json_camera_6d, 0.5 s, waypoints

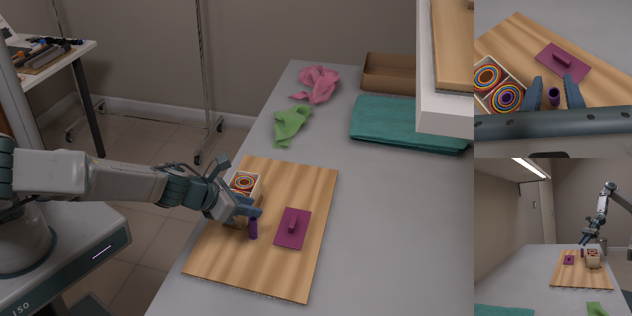R 34 110 955, 75 26 61, 43 51 -74, 30. Camera 761, -4 -81 -59
{"arm": {"position": [0.034, 0.110, 0.955], "rotation": [0.505, -0.818, -0.273, 0.434, 0.515, -0.740], "gripper": 0.030}}

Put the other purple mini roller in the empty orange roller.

{"arm": {"position": [0.034, 0.134, 0.973], "rotation": [0.506, -0.818, -0.274, 0.432, 0.515, -0.740], "gripper": 0.030}}
